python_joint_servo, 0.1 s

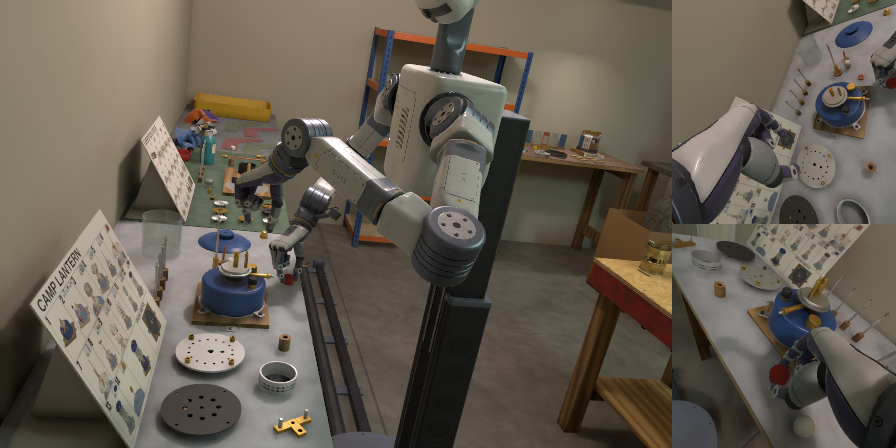R joints 12 49 -65 118 15 -36 46, 334 -78 875, -9 27 -96, 84 53 7, 15, tips 15 25 124, 15 65 125, 6 44 67, -10 41 59, -21 40 53. L joints 31 62 -29 129 71 -72 5, 444 215 1132, 0 0 -100, -70 71 0, 28, tips 15 -17 125, 15 -76 125, 6 -44 74, -10 -40 66, -22 -39 60. Torso joints 862. Base. Camera 513 1325 1538, -19 -92 -33, -98 14 15
right.servo_j([0.212, 0.862, -1.137, 2.066, 0.265, -0.626, 0.805])
right.gripper.move(0.015)
right.move_thumb(0.015, 0.025, 0.124)
right.move_index(0.015, 0.065, 0.125)
right.move_middle(0.006, 0.044, 0.067)
right.move_ring(-0.010, 0.041, 0.059)
right.move_little(-0.021, 0.040, 0.053)
left.servo_j([0.548, 1.089, -0.502, 2.246, 1.246, -1.252, 0.085])
left.gripper.move(0.028)
left.move_thumb(0.015, -0.017, 0.125)
left.move_index(0.015, -0.076, 0.125)
left.move_middle(0.006, -0.044, 0.074)
left.move_ring(-0.010, -0.040, 0.066)
left.move_little(-0.022, -0.039, 0.060)
torso.move(0.862)
base.move(0.000, 0.000, 0.000)

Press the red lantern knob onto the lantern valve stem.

right.servo_j([0.215, 0.804, -1.186, 2.122, 0.038, -0.756, 0.726])
right.gripper.move(0.000)
right.move_thumb(0.016, 0.040, 0.120)
right.move_index(0.018, 0.049, 0.120)
right.move_middle(0.006, 0.044, 0.064)
right.move_ring(-0.010, 0.042, 0.057)
right.move_little(-0.021, 0.041, 0.051)
left.servo_j([0.550, 1.088, -0.502, 2.248, 1.246, -1.255, 0.087])
left.move_index(0.015, -0.077, 0.125)
left.move_little(-0.021, -0.039, 0.060)
